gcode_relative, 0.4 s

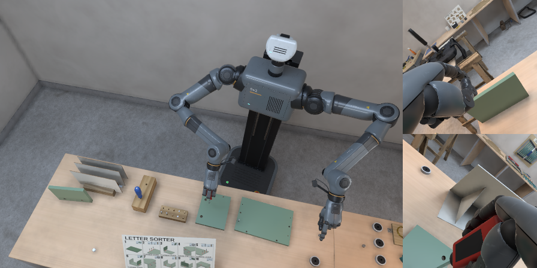R 570 -88 243, 5 -1 -100, 98 19 5, 34, tips 1 18 121, 25 64 124, 6 73 125, -14 67 121. L 561 420 342, 14 4 -99, -96 -26 -14, 0, tips 36 -77 95, 30 -110 121, 6 -40 65, -13 -38 59. Base. Camera 1145 111 1638, -51 -23 -83, -41 91 0

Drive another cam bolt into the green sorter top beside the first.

T1 G91 G1 X-48.1 Y92.3 Z-4.8 A0.3 B0.4 C-0.1 S19.1
